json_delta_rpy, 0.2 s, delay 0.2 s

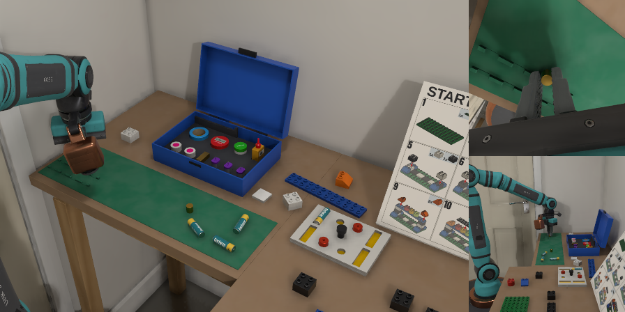R 469 236 803, 0 0 -100, 72 -69 0, 14. Camera -196 -624 1582, 67 45 -59, 56 -83 0

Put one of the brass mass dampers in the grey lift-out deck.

{"arm": {"position": {"x": 7.6, "y": -27.5, "z": 24.7}, "rotation": {"roll": -0.1, "pitch": 0.1, "yaw": 0.8}, "grip": 0.07}}
